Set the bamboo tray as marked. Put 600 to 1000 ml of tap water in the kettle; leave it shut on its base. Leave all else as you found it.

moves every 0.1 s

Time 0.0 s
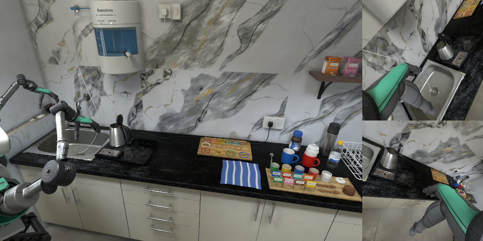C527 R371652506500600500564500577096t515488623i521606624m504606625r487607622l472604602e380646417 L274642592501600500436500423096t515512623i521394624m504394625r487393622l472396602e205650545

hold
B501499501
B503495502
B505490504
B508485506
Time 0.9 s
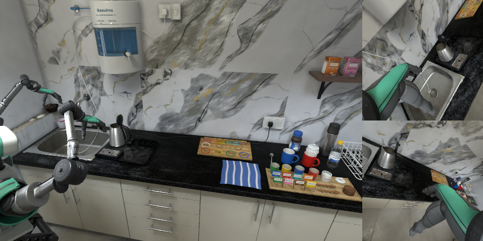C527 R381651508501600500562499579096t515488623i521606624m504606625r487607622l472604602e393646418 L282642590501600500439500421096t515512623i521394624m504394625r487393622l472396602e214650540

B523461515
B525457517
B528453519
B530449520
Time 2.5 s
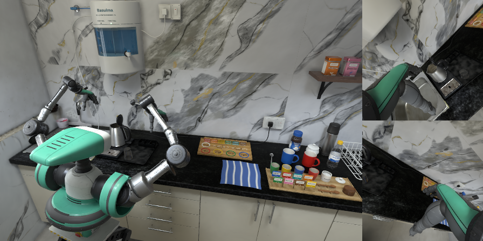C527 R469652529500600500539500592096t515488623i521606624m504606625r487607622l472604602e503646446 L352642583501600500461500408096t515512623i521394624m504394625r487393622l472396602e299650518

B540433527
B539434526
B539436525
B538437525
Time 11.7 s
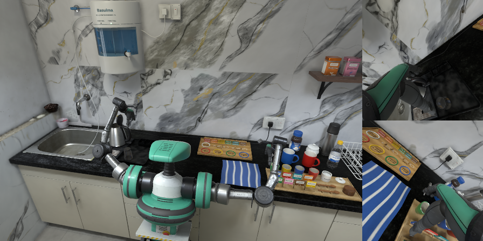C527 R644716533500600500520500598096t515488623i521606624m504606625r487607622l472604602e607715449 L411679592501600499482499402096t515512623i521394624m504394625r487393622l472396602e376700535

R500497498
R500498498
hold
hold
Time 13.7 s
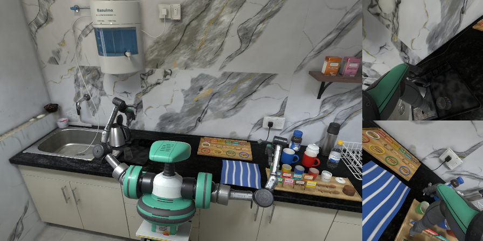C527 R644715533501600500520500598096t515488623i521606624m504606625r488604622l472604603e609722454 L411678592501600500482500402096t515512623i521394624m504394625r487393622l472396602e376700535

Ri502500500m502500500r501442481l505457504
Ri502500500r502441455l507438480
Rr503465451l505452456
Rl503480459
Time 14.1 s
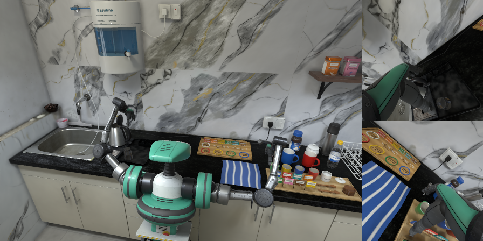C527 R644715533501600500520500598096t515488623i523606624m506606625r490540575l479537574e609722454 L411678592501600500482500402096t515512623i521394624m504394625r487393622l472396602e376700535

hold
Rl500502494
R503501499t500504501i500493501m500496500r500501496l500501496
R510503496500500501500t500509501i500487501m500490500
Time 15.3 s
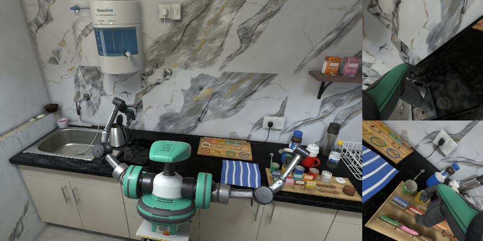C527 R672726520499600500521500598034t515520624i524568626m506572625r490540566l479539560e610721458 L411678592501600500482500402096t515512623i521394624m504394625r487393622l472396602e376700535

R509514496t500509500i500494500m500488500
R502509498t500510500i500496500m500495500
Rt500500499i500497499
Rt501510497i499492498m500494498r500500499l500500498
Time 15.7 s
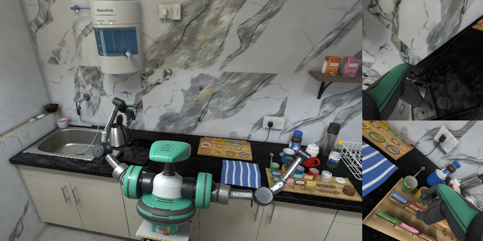C527 R673729520499600500521500598020t515528624i524561625m507564625r490540566l479539560e610721456 L411678592501600500482500402096t515512623i521394624m504394625r487393622l472396602e376700535

Rt500502500i500499500m500497500r499500500l500501500
Rt500505499i499498499m500497499l500501500
R500499500t499495502i500503501m500501501r500500501l500500501
R500501500t500499500i500501500
R500508501t501508498i500497499m500496498r500500498l501500499
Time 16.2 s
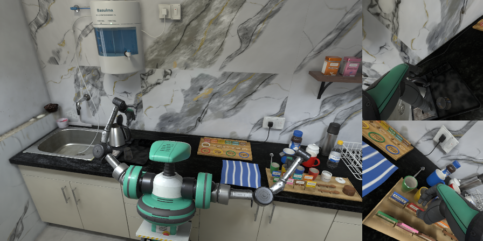C527 R673729520499600500521500598015t515530624i523560625m507561625r490540566l478539560e610721456 L411678592501600500482500402096t515512623i521394624m504394625r487393622l472396602e376700535

R500515501t500502500i500501500m500501500r500501500l501500500e498505491
R500518501
R500515500501501500500r500500501
R500509500
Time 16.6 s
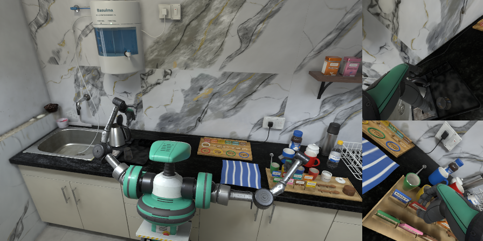C527 R673736520499600500522500598013t515533624i523561625m507562625r490541566l479539560e609723453 L411678592501600500482500402096t515512623i521394624m504394625r487393622l472396602e376700535

R499503500
hold
hold
Rm500499500
Rt500504500i500496500m500495500
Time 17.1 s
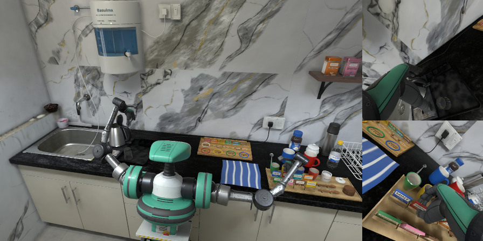C527 R673737520499600501522500598014t515532624i523561625m507562625r490540566l479539560e609723452 L411678592501600500482500402096t515512623i521394624m504394625r487393622l472396602e376700535

hold
Rt500504500i500496500m500495500
Rt500504500i500496500m500495500
Ri500496500m500495500
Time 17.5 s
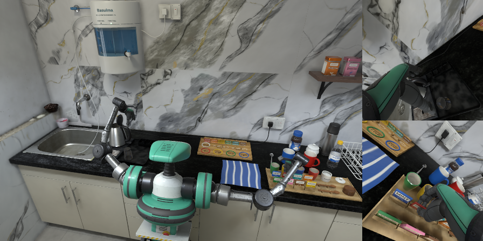C527 R673736520499600501522500598004t515537624i523556625m507556626r490540566l479539560e609723452 L411678592501600500482500402096t515512623i521394624m504394625r487393622l472396602e376700535

Ri500496500m500499500
Rt500501500i500499500m500498499
Rt500505498i500499499m499496498r500500499l500500499
R500500499t501508498i499498499m499495498r500500497l500500497
Ri499497499
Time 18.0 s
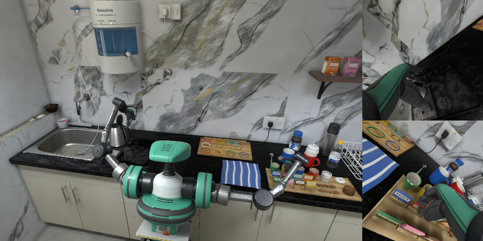C527 R673736520499600501522500598001t515538624i524555625m506555626r490540565l479539558e609723452 L411678592501600500482500402096t515512623i521394624m504394625r487393622l472396602e376700535

R500492499m500495498r500500497l501500497
R500482500i500496499r500500497
R500471500r500500497l501500498
R500464500r500500497l500500498
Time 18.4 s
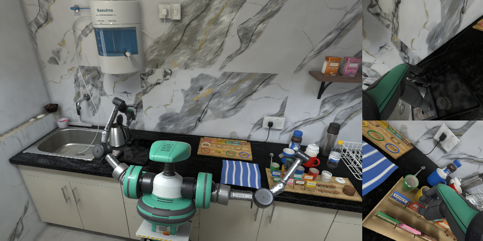C527 R673730520499600501522499598001t516538625i524554626m507554626r490540561l479539555e610722455 L411678592501600500482500402096t515512623i521394624m504394625r487393622l472396602e376700535

R499461501
R497461504t500507497r500501498l500501498
R493464509
R488466514500499500500
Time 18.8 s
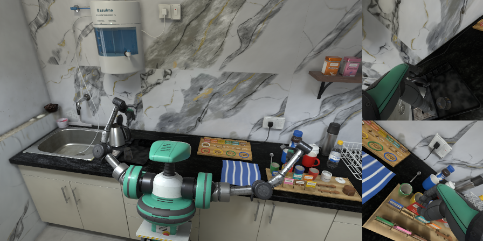C527 R672715522499600501522499598001t516538624i524554626m507554626r490540559l479540553e611718468 L411678592500600500482500402096t515512623i521394624m504394625r487393622l472396602e376700535

R479473523t500507498r500501499l500501499
R470482532501500501500
R464493540
R462500543501500502500r499501499
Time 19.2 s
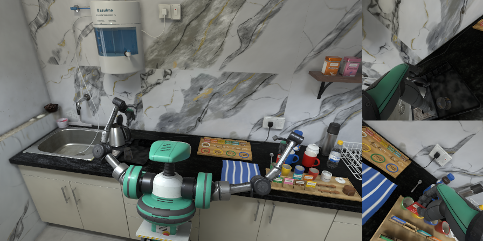C527 R661707533499600502522498598001t516538624i524554626m507554626r490541558l478541552e611717473 L411678592501600500482500402096t515512623i521394624m504394625r487393622l472396602e376700535

R460504544502499502500
R460506544e500504499
R460506544502500501500e500503503
R460505544502500502500e501502508
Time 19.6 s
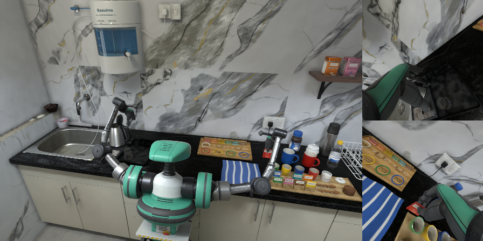C527 R645709551497600504521497598001t516538624i524554626m507554626r490542557l478541552e611719474 L411678592501600500482501402096t515512623i521394624m504394625r487393622l472396602e376700535

R460506544502500502500e500502513
R461505544502500502500
R461505543502500502500
R460505543502500502500
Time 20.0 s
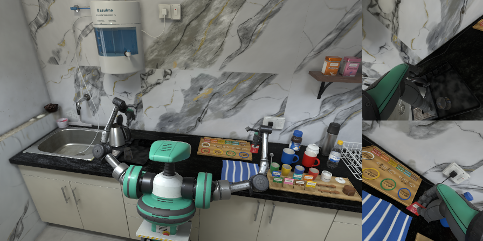C527 R630712569495600506522495598001t516538624i524554626m507554626r490542557l478541552e611720481 L411678592501600500482500402096t515512623i521394624m504394625r487393622l472396602e376700535

R460506543502499501500
R460506544502499501500
R461505544502500501500e493497527
R461505544502500501500e491496528
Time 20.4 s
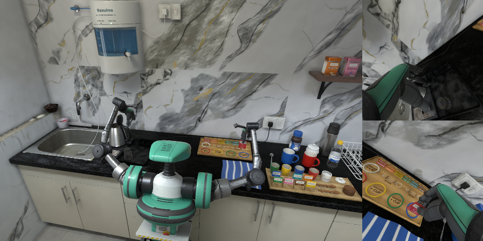C527 R614714586493599508521494598001t516538624i524554626m507554626r490542557l478541552e609720492 L411678592501600500482501402096t515512623i521394624m504394625r487393622l472396602e376700535

R461505543502500502500e489498530
R460504543502500502500e486499533
R461506542502500501500e484500533
R461505543502500501500
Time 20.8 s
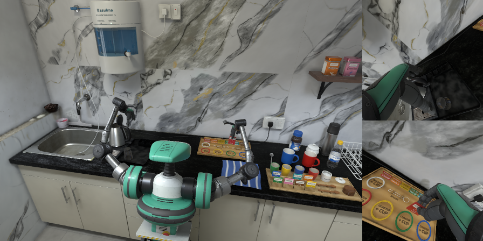C527 R598716604491599510521492597001t516538624i524554626m507554626r490542557l478541552e603718505 L411678592500600500482501402096t515512623i521394624m504394625r487393622l472396602e376700536

R460506544502500501500
R460506544502500501500
R460505543503500501500
R461505543
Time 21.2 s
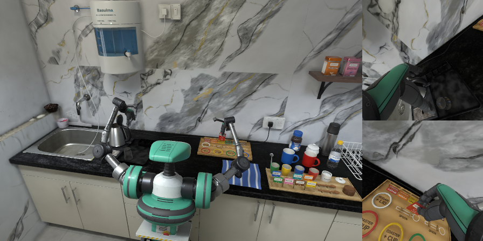C527 R582718621489599512521490597001t516538624i524554626m507554626r490542557l478541552e593717520 L411678592500600500483500402096t515512623i521394624m504394625r487393622l472396602e376700535

R461505543502500501500
R461505543502500501500
R463506541503500501500
R466507537
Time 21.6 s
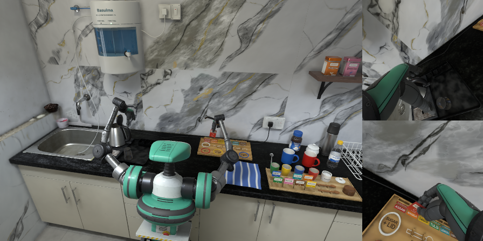C527 R567721639488598514521489597001t516538624i524554626m507554626r490542557l478541552e578715533 L411678592500600500483500402096t515512623i521394624m504394625r487393622l472396602e376700535

R477511528502500501500
R488514517i499496498m500497499
R498512508
hold
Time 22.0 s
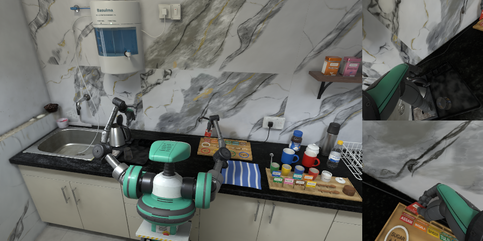C527 R560726647487598515521488597001t515538624i524554625m507554626r490542557l478541552e569715538 L411678592501600500482500402096t515512623i521394624m504394625r487393622l472396602e376700535

hold
hold
hold
hold
hold
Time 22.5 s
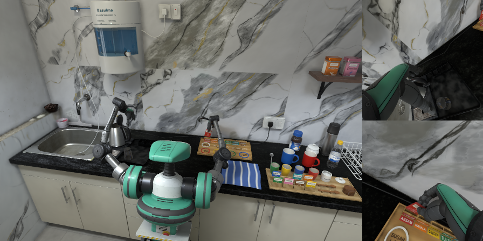C527 R560726647487598516521487597001t515538624i524554625m507554626r490542557l478541552e569715538 L411678592501600500482500402096t515512623i521394624m504394625r487393622l472396602e376700535

hold
R501499499
hold
hold
Rt501507498m499496498
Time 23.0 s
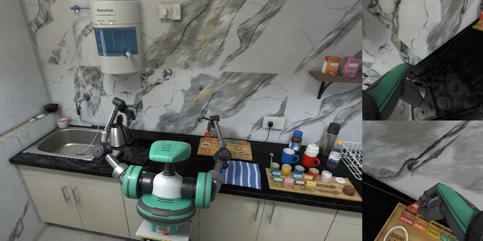C527 R560726647487598516521487597001t515538624i524554625m507554626r490542557l478541552e570715537 L411678592501600500482500402096t515512623i521394624m504394625r487393622l472396602e376700535

hold
R499500500500500499500
R498503500500501498500
R497505501500501497500
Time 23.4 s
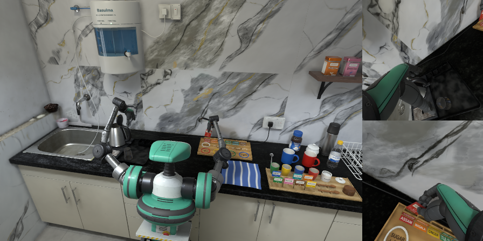C527 R560727647489598516521487597001t516538624i524554625m506554626r490542557l478541552e570715538 L411678592501600500482500402096t515512623i521394624m504394625r487393622l472396602e376700535

R498507500
R500507500e504500499
R503506499
R505504499499501498500
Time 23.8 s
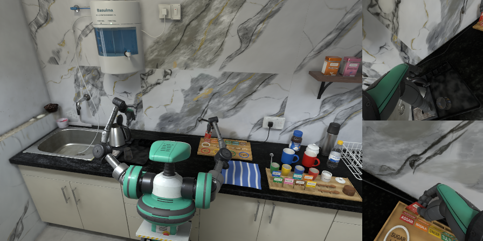C527 R560729647490598516521487597001t516538624i524554625m506554626r490542557l478541552e571716537 L411678592501600500482500402096t515512623i521394624m504394625r487393622l472396602e376700535

R500505500499501495500
R495508501498501492500
R493509503498501491500
R495508504498501492500
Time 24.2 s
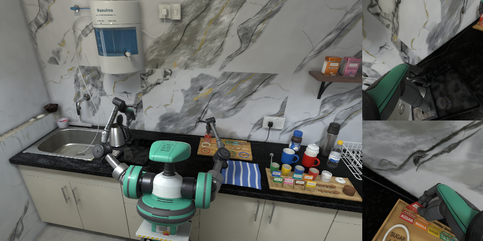C527 R559733648500599513522487597001t516538624i524554625m506554626r490542557l478541552e569716538 L411678592501600500482500402096t515512623i521394624m504394625r487393622l472396602e376700535

R495508504499501494500
R496507502499500496500
R497505501500500498500
R500501500500500499500
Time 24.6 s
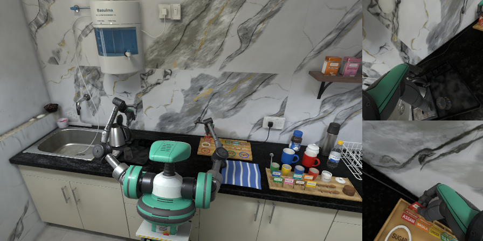C527 R558735649505599512521487597001t516538624i524554625m506554626r490542557l478541552e566716539 L411678592501600500482500402096t515512623i521394624m504394625r487393622l472396602e376700535

hold
hold
Rt501506498i499497499
Rt500503499i499499499m500498499
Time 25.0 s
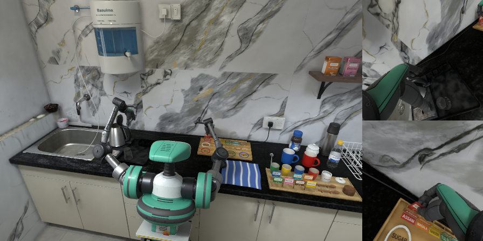C527 R558735649506599512521487597001t516538624i524554625m506554626r490542557l478541552e566716539 L411678592501600500482500402096t515512623i521394624m504394625r487393622l472396602e376700535

Rt500499500i500501500m500501500
Rt500499500
Rt500498500i500502500m500502500
Rt500498500i500502500m500502500
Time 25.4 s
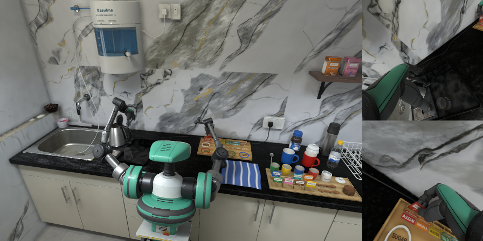C527 R558735649506599512521487597005t515536624i524556625m506556626r490542557l478541552e566716539 L411678592501600500482500402096t515512623i521394624m504394625r487393622l472396602e376700535

Rt500496500i500504500m500504500
Ri500505500m500506499r500499504l500499503
hold
hold
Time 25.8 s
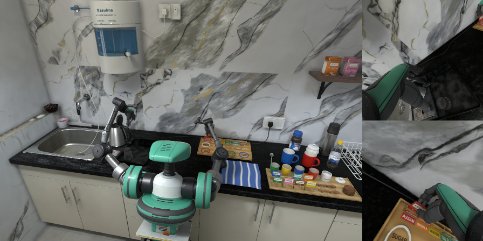C527 R558735649506599512521487597014t515532624i524561625m506562625r490541561l478540555e566716539 L411678592501600500482500402096t515512623i521394624m504394625r487393622l472396602e376700535

Rr500500502l500500502
R500493500r500500502
R500483500r500500502l500500502
R503473496r500500502
